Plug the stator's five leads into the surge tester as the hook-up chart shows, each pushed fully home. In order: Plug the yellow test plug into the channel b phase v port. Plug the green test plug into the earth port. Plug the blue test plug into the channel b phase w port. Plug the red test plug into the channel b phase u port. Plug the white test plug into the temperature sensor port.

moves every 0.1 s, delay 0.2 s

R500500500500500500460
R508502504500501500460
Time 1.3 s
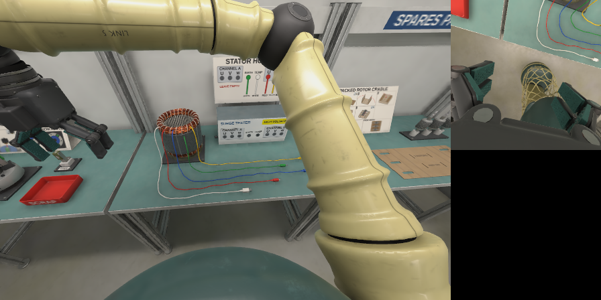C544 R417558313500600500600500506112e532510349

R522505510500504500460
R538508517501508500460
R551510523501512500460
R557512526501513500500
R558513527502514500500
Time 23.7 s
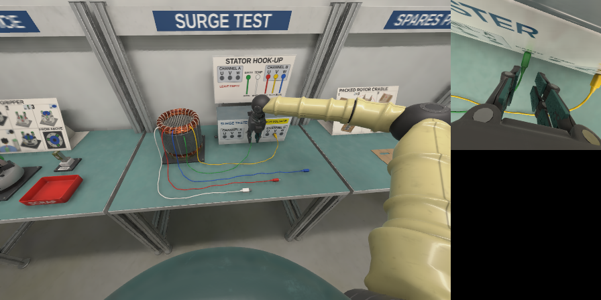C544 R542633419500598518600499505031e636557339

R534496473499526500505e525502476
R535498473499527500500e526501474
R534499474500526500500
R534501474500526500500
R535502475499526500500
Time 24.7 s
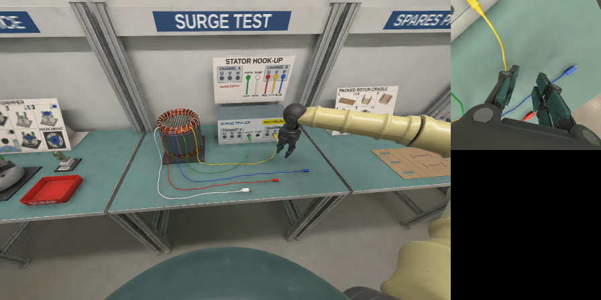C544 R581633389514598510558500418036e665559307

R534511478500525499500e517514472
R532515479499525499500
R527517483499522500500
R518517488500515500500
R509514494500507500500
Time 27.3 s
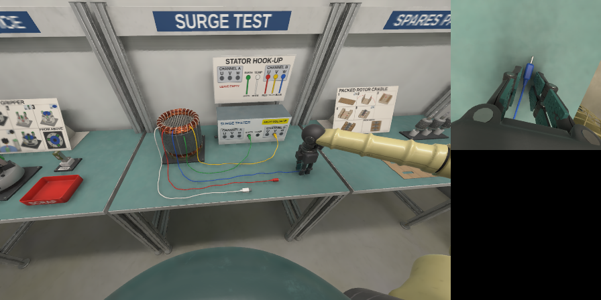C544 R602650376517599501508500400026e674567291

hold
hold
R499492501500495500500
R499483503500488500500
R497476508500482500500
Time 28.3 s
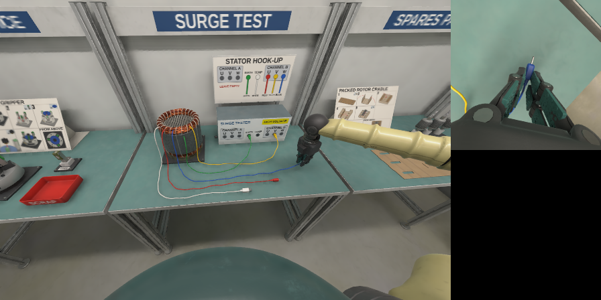C544 R599637384515598508551499414013e673563292

R491488525500474500500
R491491525500474500500
R492494526501474500500
R492496527501474500500
R492497527501474500500
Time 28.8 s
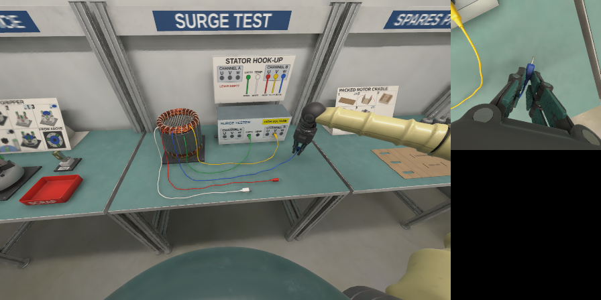C544 R596632396510599513583499445013e670561298

R492499527500473500500e492500514
R493502527500473500500e490503517
R493504528501475500500e491503515
R493507529501480500500
R494510530501486500500
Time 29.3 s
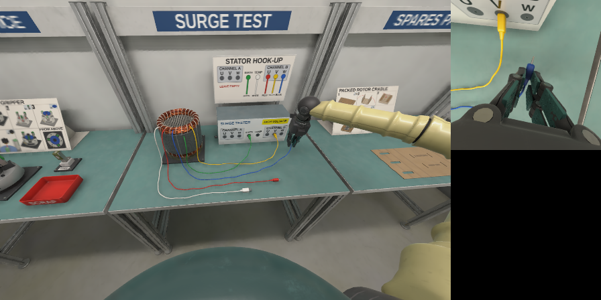C544 R591632413501599516600499496013e664560308

R496509524
R497508515501498499500
R499504506
hold
hold
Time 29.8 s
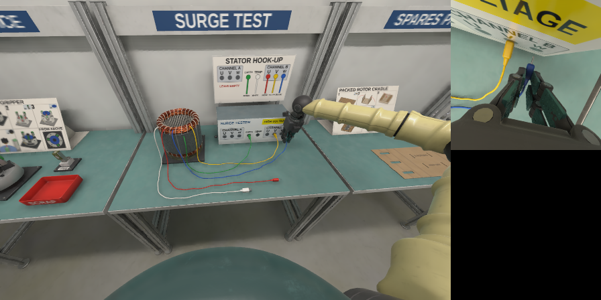C544 R590637424500599517600499510013e658560316

hold
hold
R499499501
R499498504
R499498505
R499499505
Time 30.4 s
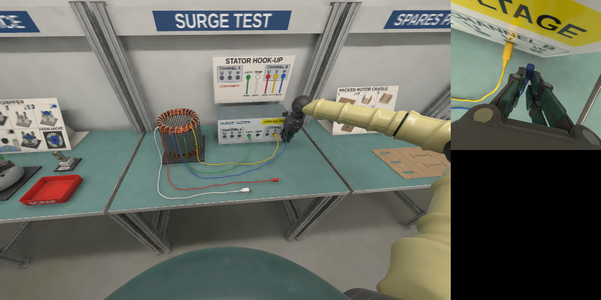C544 R590637424500599517600499509013e658560316

R499500505
R499500506
R499499505
R499499506
R499499506
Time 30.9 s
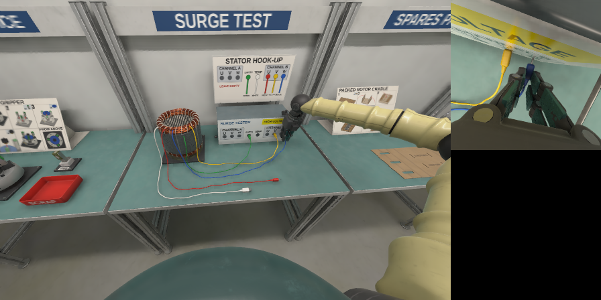C544 R589637427500599517600499509013e656560319

R499499507
R499499507
R499499509
R499499509
hold
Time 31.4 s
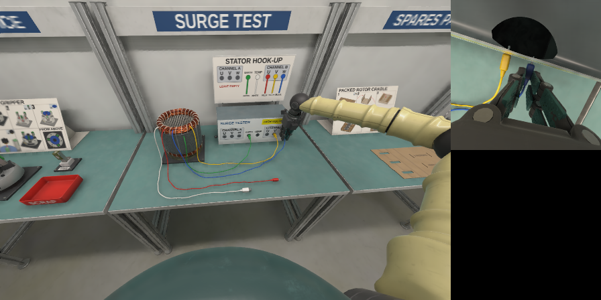C544 R589637430500599516600499509013e655560321

R499499505
hold
hold
R499499502
R500499498
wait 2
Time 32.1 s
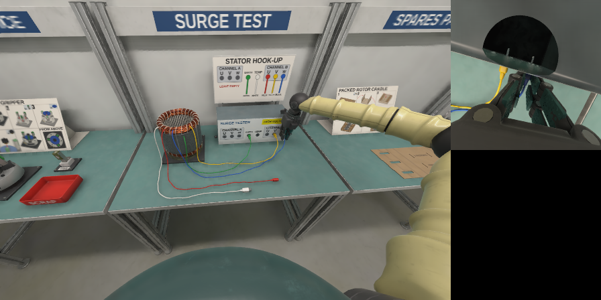C544 R589637430500599516600499509013e655560321

hold
R498499499500500501518
R499499500
hold
hold
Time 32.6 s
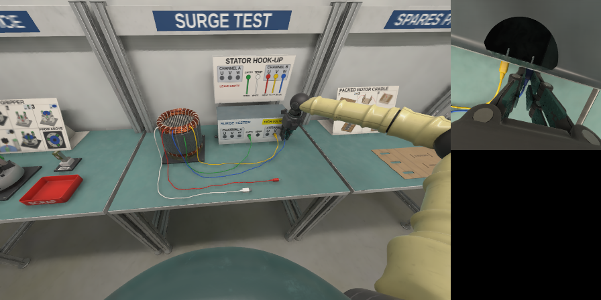C544 R589637430499599517600499509014e655560320

hold
hold
hold
R497492488
R494486475500502499500
R490485465500511500500e512496484
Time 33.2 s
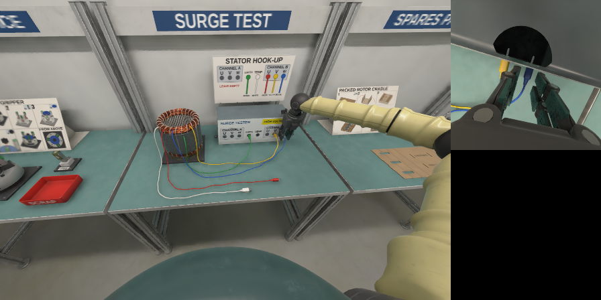C544 R589636428499599517600500509031e656559319

R486489461500520500500e511497485
R484493462500525500500e508498489
R484496462499526500505
R483498463499526500500
R482500464499526500500
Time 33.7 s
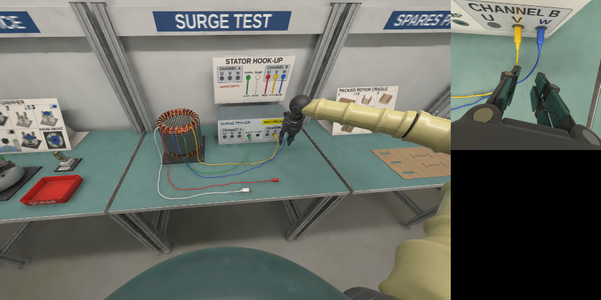C544 R583631410504598517598499478031e661559312

R482501463499526500500
R482502463499526501500
R482503464500526501500
R481504464499526500500e497501504
R480506464499527500500e496502506
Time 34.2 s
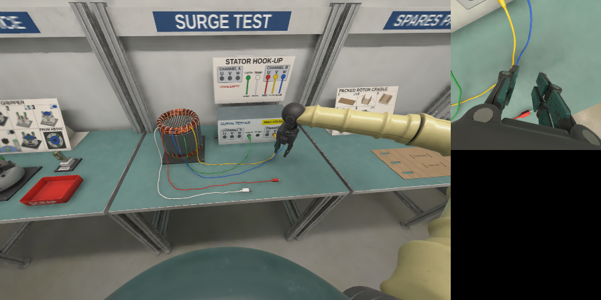C544 R574631391511598514576500435036e662557310

R481508464499527500500e495501507
R481509465499526500500e495500508
R481511466499525500500e494501509
R483515470500524500500e493505510
R485517474500522500500
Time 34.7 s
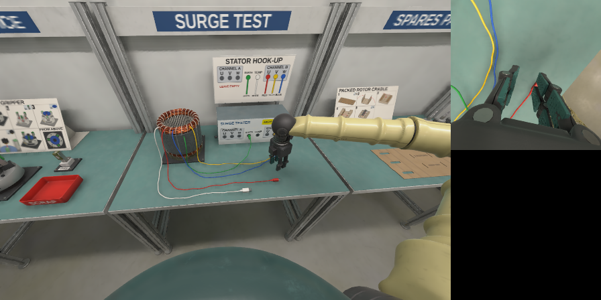C544 R563635371516598507536500407036e660557313

R490517482499515500500
R494515491499508500500
R497509496
hold
R500500500500500501500
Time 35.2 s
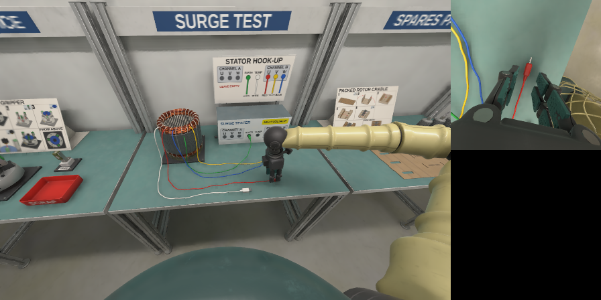C544 R558643361518598501508500400036e657559318

hold
R500500500
R500505500
R500510500
R500514500
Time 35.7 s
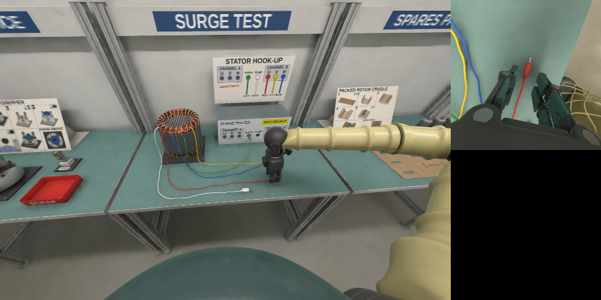C544 R558644361517599501508500400036e657560317

R499514500500501500500
R499511500
R500506500
R500502500
hold
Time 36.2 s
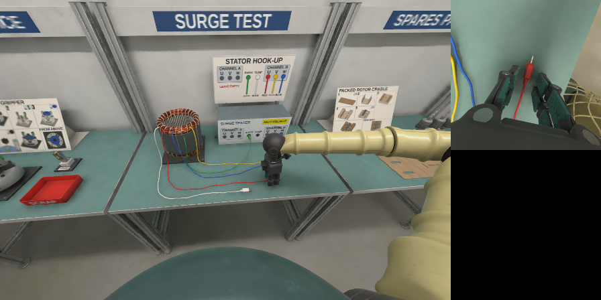C544 R558650361517599501507500400036e657562319

R500501500500500500490
R500501500500500499490
R500501500500500499490
R499501500500500500474
hold
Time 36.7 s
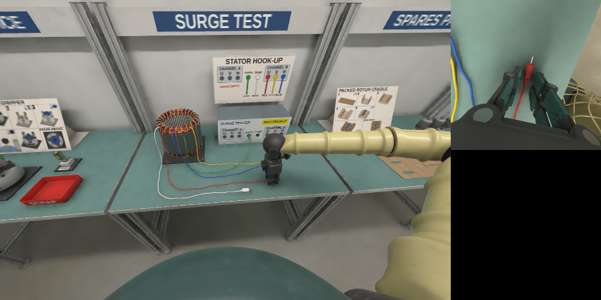C544 R558650361517598501507500400026e657562319

R500501500
R500501500
hold
hold
R501491502500495500500
R502480506500488500500
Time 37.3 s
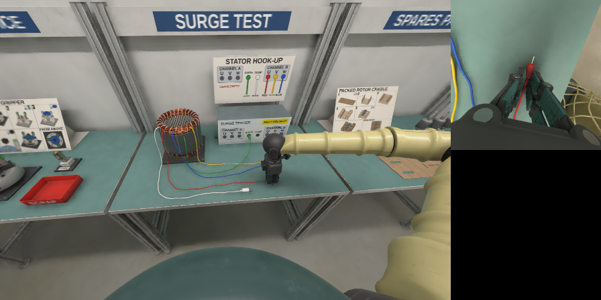C544 R558650361517599501507500400013e657562319

R502474513500481500500e502491495
R503474520500476499500e502492496
R505478526500474499500
R506481529500473500500
R506485530500473500500
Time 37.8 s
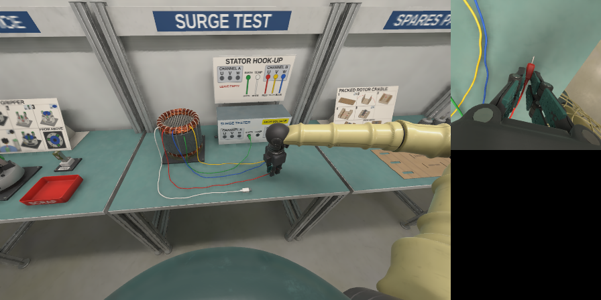C544 R559640368516598506538500407013e658558317

R506488531500474500500
R506490533501473499500
R506492533501473500500e499502501
R506494533501473500500
R506497533501473500500
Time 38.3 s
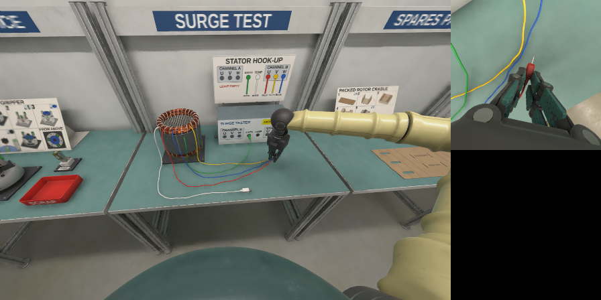C544 R563632385511598513578499438013e658555316

R505498534501473500500
R504499534500474500500
R504501534501473499500
R503503534501474499500e493507510
R502507535501481500500e490507513
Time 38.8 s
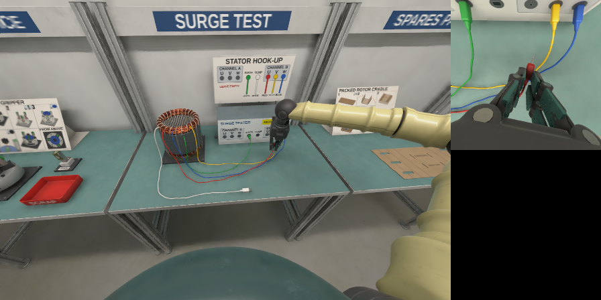C544 R566632404503599516599499484013e656556318

R502511536501489500500e488505515
R500511528501494500500
R499508516
R499504507
hold
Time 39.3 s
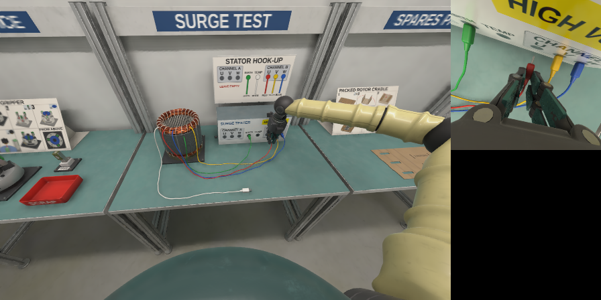C544 R567636421499599517599499510013e651558325

hold
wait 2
R499500501
R499500503
R499500504
R499500505
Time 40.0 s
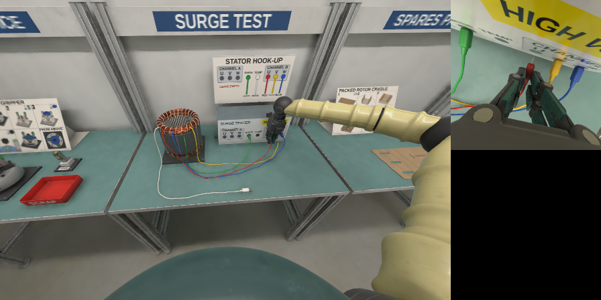C544 R567637423499598518600499510013e649559327

R499499505
R499499505
R499500506
R499500507
R499500507
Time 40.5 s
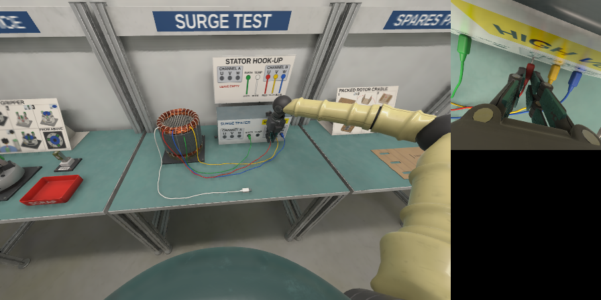C544 R567637425499598517600499509013e648559328

R499500507
R499500508
R499500509
R499500507
hold
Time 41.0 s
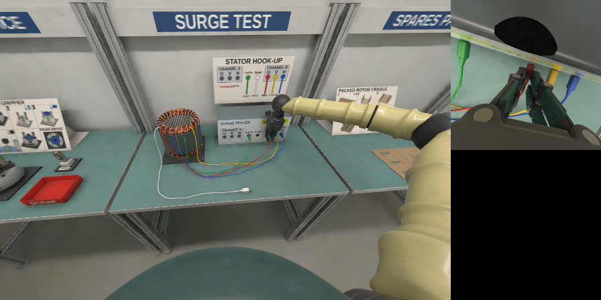C544 R567637428499599517600499510013e646558330

hold
R499500502
R500500499
R500500498
hold
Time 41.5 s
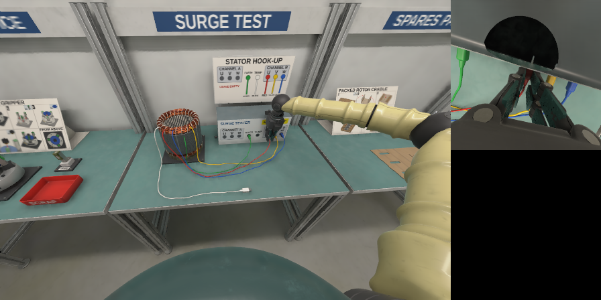C544 R567637428500599517600499509013e646558330

hold
R499500499500500500518
R499500500
hold
hold
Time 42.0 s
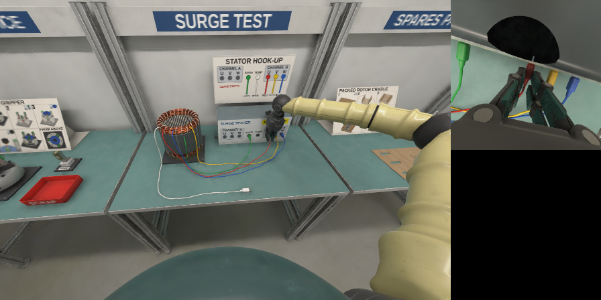C544 R567637428499598518600499509021e647558329

hold
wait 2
R496493488
R492487474500502500500
R485485462500510500500e509493489
R479488455500518500500e506494492
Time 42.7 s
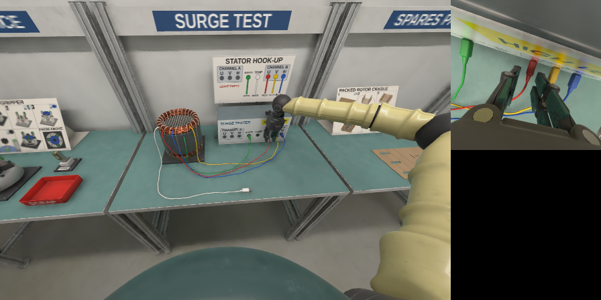C544 R566636424499598518600499509031e648558328

R475493454499523500500e503495496
R474495456499526500509
R474497456499527500500
R473499456499527500500
R473500456499527500500
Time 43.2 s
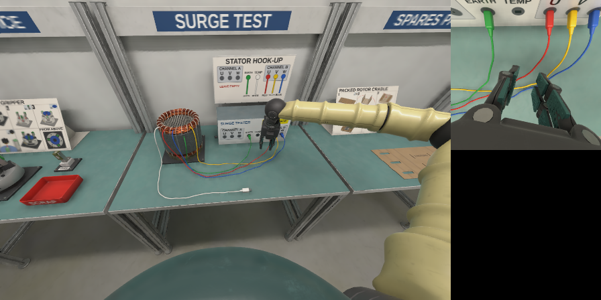C544 R554631401506598517596499471040e650554325

R473501457499526501500e487495511
R472503457499526501500e486498513
R472504457499527500500e483498516
R472505458499527500500e481497517
R471507458500527500500e480497518
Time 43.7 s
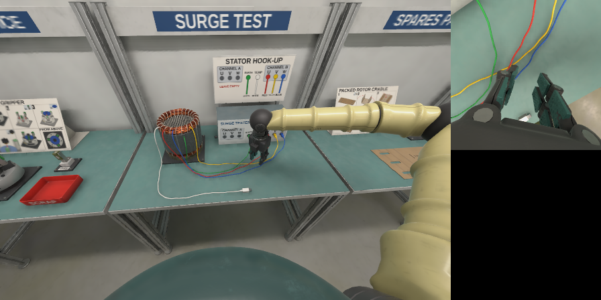C544 R540631377513598512570500429040e645551330

R471509458500527500500e476499520
R472511459499527500500e476500520
R474515462499525501500e476505519
R477518466499523501500e477508518
R484518477499515500500e483508514
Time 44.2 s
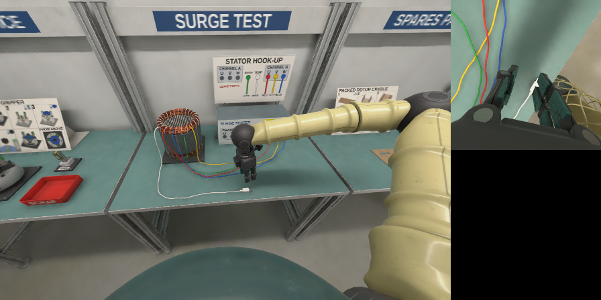C544 R525636355517598505527500404040e633549340

R491515488500507500500e489510509
R496509495e497507504
hold
hold
hold
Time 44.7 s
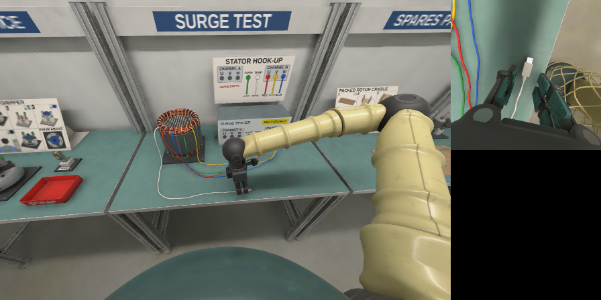C544 R519644346517598502508500400040e625554346

R499505501
R499511501
R499514500
R499514500
R500511500500501500500
R500507500
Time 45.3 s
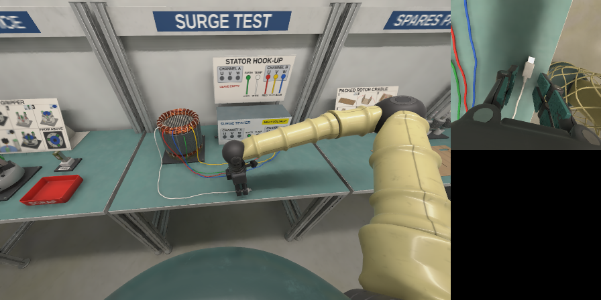C544 R519647347518598502508500400040e624556347

hold
hold
R500502499500500500460
hold
hold
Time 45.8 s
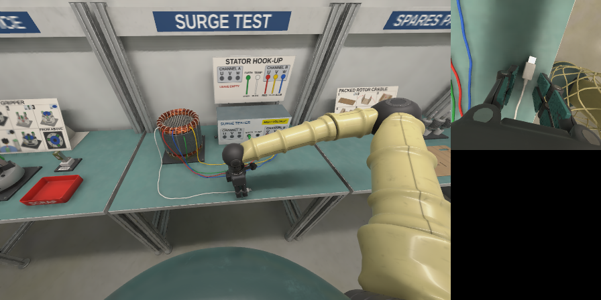C544 R518650347517598501507500400040e623557348

R500502501
hold
hold
R502490505500495500500
R506478510500489500500
